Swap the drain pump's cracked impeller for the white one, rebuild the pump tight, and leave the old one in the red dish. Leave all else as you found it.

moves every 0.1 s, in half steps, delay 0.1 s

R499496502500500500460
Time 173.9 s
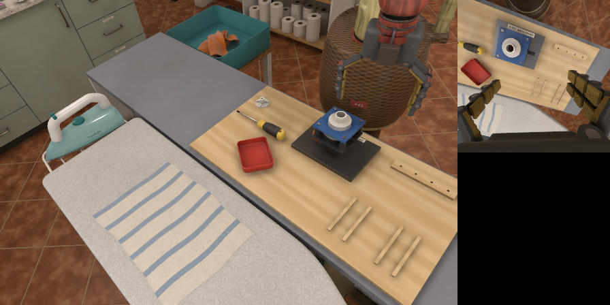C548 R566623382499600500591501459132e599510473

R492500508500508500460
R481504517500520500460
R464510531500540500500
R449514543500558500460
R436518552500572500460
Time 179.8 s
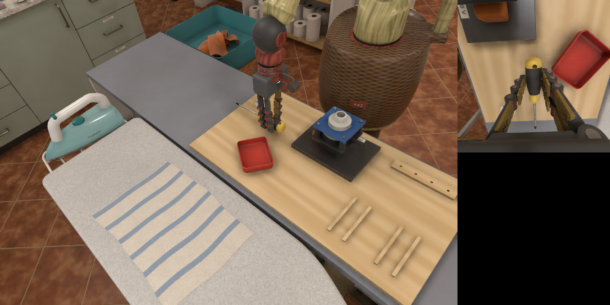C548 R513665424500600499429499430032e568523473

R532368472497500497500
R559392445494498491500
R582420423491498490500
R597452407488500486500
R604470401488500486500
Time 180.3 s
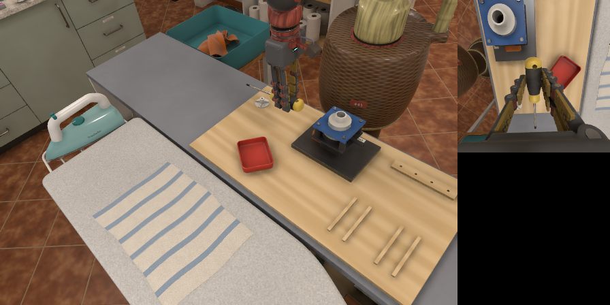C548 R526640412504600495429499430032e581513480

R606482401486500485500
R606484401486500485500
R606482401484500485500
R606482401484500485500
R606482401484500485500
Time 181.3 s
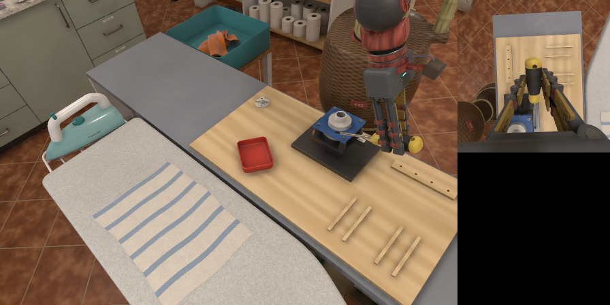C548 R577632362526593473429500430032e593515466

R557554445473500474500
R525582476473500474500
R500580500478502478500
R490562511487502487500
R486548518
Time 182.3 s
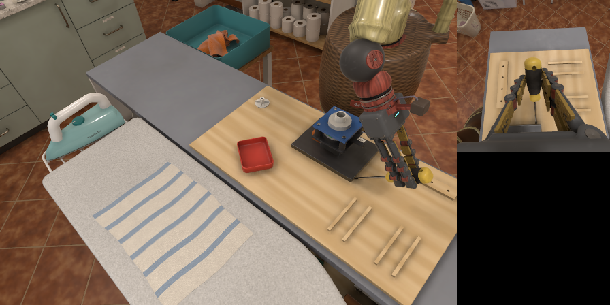C548 R582651357539584461429500430032e588525456

R456456548532500531500
R451462551535500533500
R447468552535500535500
R445476554535500535500
R451488551530500530500
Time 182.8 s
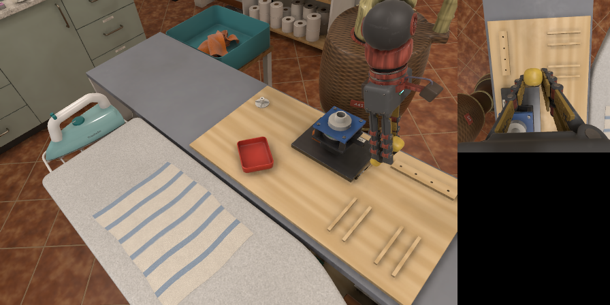C548 R573642367517597483429500430031e593518461

R459496545524500525490
R474502529516500515500
hold
hold
hold
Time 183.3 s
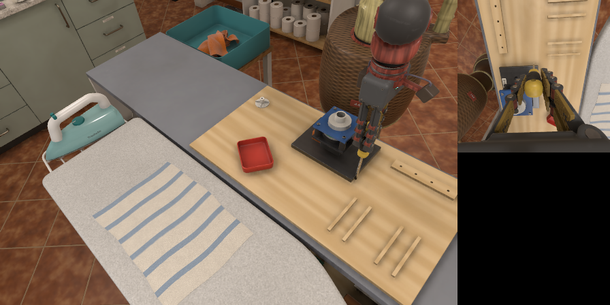C548 R565640374501600499429500430031e595517461

hold
hold
hold
R502484501502504501500
R504460499502510501500
R502420501500526500500
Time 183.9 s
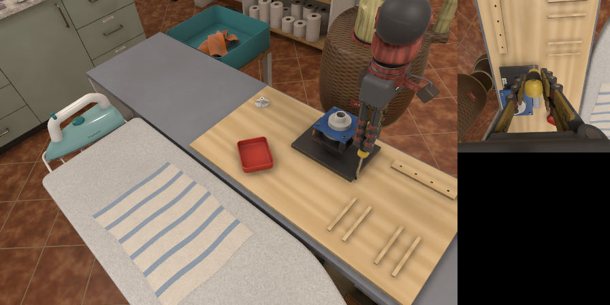C548 R565640374500600500428500430031e595517461

R498390509500546500500
R491368514500562500500
R485368524500570500500
R472402548500578500500
R461442569500580500500
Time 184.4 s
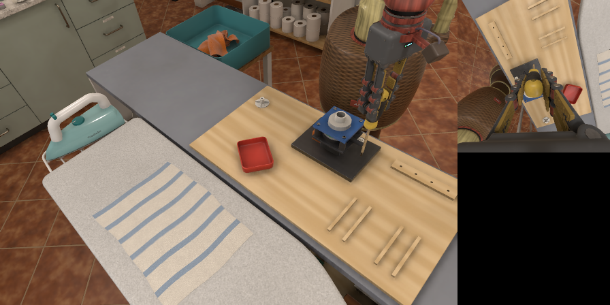C548 R564614376500600500407499464030e598511470

R462486567501568498500
R472508548502548500500
R487514524502526500500
hold
hold
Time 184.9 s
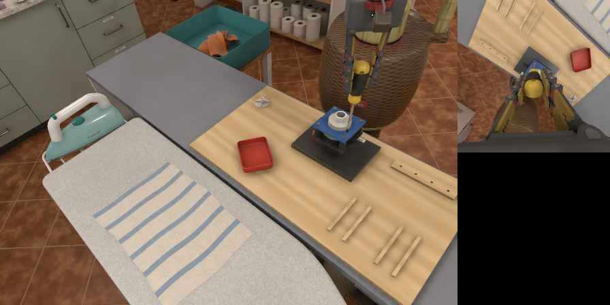C548 R557609388500600500401500514030e598507479

R501496504
hold
hold
hold
R495498505
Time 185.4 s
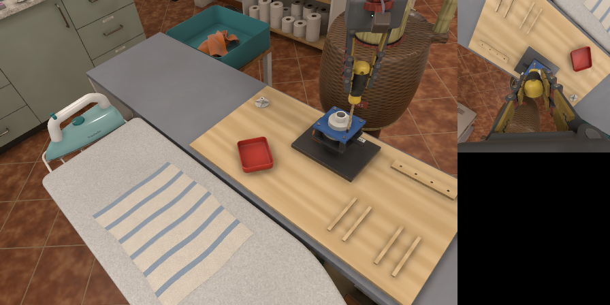C548 R557609388500600500401500514030e598507480

hold
hold
hold
R497504503500500502500
R497512503
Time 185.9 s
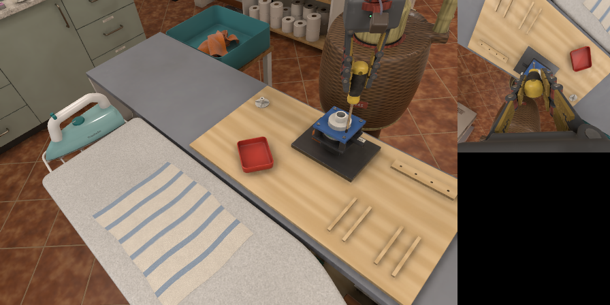C548 R556610389500600500401500514030e598507480

R497516503
R499512502
R499510504
R499510504500492500500
R501504504500452500500
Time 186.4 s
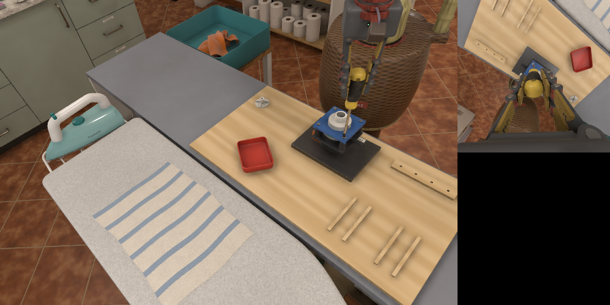C548 R556614389500600500401500514031e598508479

R501502504500406500500
R503502505500380500500
R501502506500374500500
R502504508500372500500
R500502508500372500500
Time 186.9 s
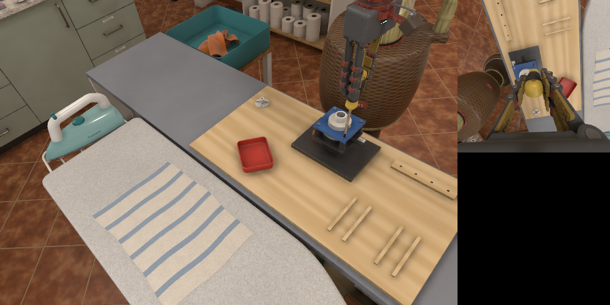C548 R557614389500600500417500444030e598508479

R500500508500374500500
R498500509500382500500
R498500507502420500500
hold
hold
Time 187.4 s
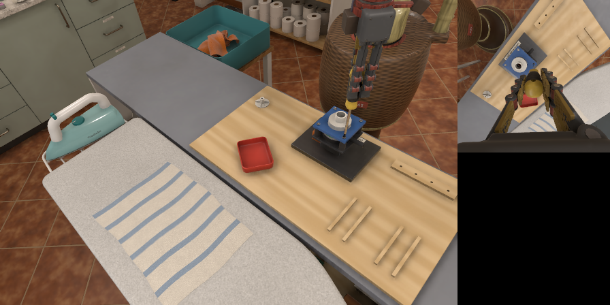C548 R557614390500600499503499400030e598508480

hold
R499502506500452502500
R498502507500402500500
R495500505500374500500
R495500503502374500500
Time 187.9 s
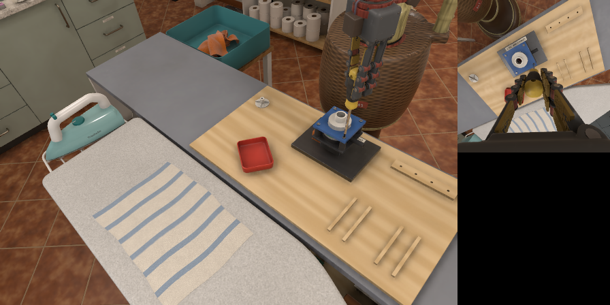C548 R557614390500600499544499410030e598508480

R495500503500374502500
R495502503500372502500
R495500505498372500500
R495500503498372500500
R496500501498372500500
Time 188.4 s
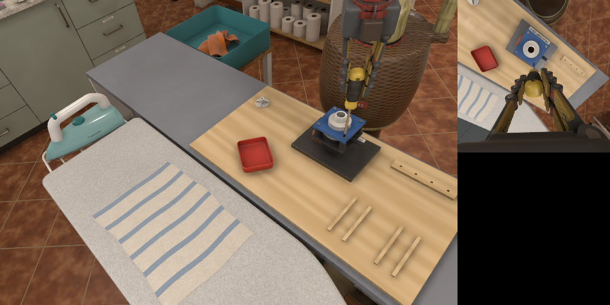C548 R556614390500600500600500498030e598508479

R496500501500372502500
R498500500498374500500
R498500500498374500500
R498500500498372500500
R498500499498372500500e495498487
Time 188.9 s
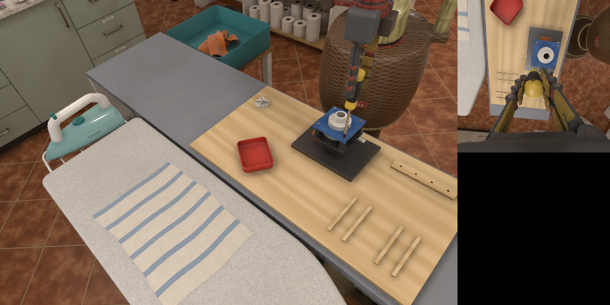C548 R556614390500600500548500588030e597508479

R500500500500372500500
R500500500498374500500
R502500500498374500500
R502500501498382500500
R500496502500422500500
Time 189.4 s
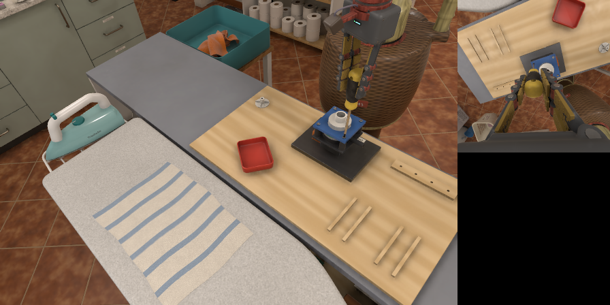C548 R556614389499600500444499583030e597508478

R499492502500474500500
R497490505500542500500
R497490505500592500500
R498494507500620500500
R499496506500626500500
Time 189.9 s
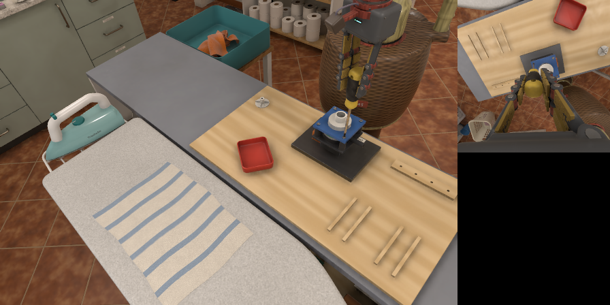C548 R556613389500600500459500591030e597508479

R499498506500626502500
R499496506500626502500
R499496506500626500500
R499496506500626500500
R499496506500626500500
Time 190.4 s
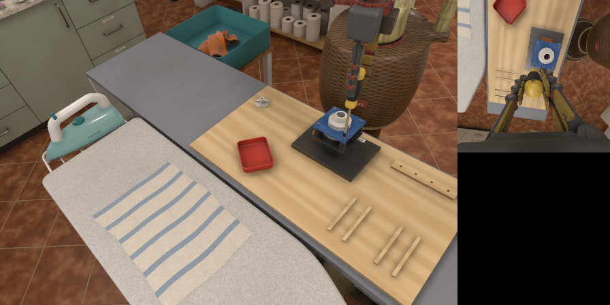C548 R556613390500600500562500578030e598507479

R501496504500624500500
R503496503500626500500
R503496503500626500500
R503496503500626500500
R503496503500626500500
